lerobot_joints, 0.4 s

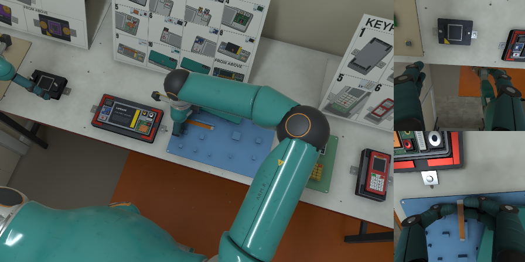R joints 130 45 -102 103 105 -67 82, 463 -23 854, 0 1 -100, 100 -3 0, 13, tips 0 -16 130, 12 15 131, -12 15 131. L joints 56 119 -20 118 -62 87 -58, 380 393 990, 1 -1 -100, 0 -100 1, 126, tips 0 75 145, 12 -74 147, -12 -74 147. Torso joints 392. Base. Camera 134 -175 1794, 31 10 -94, 29 -96 -1
{"right_j1.pos": 130.2, "right_j2.pos": 44.7, "right_j3.pos": -101.7, "right_j4.pos": 103.3, "right_j5.pos": 105.1, "right_j6.pos": -66.6, "right_j7.pos": 81.8, "right_grip.pos": 10, "right_thumb_x.pos": 0.0, "right_thumb_y.pos": -15.6, "right_thumb_z.pos": 129.6, "right_index_x.pos": 11.5, "right_index_y.pos": 14.6, "right_index_z.pos": 130.9, "right_middle_x.pos": -11.5, "right_middle_y.pos": 14.6, "right_middle_z.pos": 130.9, "left_j1.pos": 55.8, "left_j2.pos": 118.7, "left_j3.pos": -19.8, "left_j4.pos": 118.1, "left_j5.pos": -62.0, "left_j6.pos": 87.1, "left_j7.pos": -58.5, "left_grip.pos": 100, "left_thumb_x.pos": 0.0, "left_thumb_y.pos": 75.1, "left_thumb_z.pos": 145.4, "left_index_x.pos": 11.5, "left_index_y.pos": -74.0, "left_index_z.pos": 146.6, "left_middle_x.pos": -11.5, "left_middle_y.pos": -74.0, "left_middle_z.pos": 146.5, "t1.pos": 391.8, "forward.pos": 0.0, "left.pos": 0.0, "turn_left.pos": 0.0}

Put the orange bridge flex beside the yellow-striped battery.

{"right_j1.pos": 130.2, "right_j2.pos": 44.7, "right_j3.pos": -101.7, "right_j4.pos": 103.4, "right_j5.pos": 105.1, "right_j6.pos": -66.5, "right_j7.pos": 81.8, "right_grip.pos": 1, "right_thumb_x.pos": 0.0, "right_thumb_y.pos": -9.7, "right_thumb_z.pos": 129.6, "right_index_x.pos": 11.5, "right_index_y.pos": 7.9, "right_index_z.pos": 131.0, "right_middle_x.pos": -11.5, "right_middle_y.pos": 7.9, "right_middle_z.pos": 131.0, "left_j1.pos": 55.8, "left_j2.pos": 118.7, "left_j3.pos": -19.7, "left_j4.pos": 118.1, "left_j5.pos": -62.0, "left_j6.pos": 87.1, "left_j7.pos": -58.4, "left_grip.pos": 100, "left_thumb_x.pos": 0.0, "left_thumb_y.pos": 75.1, "left_thumb_z.pos": 145.4, "left_index_x.pos": 11.5, "left_index_y.pos": -74.0, "left_index_z.pos": 146.6, "left_middle_x.pos": -11.5, "left_middle_y.pos": -74.0, "left_middle_z.pos": 146.5, "t1.pos": 391.8, "forward.pos": 0.0, "left.pos": -0.1, "turn_left.pos": 0.0}
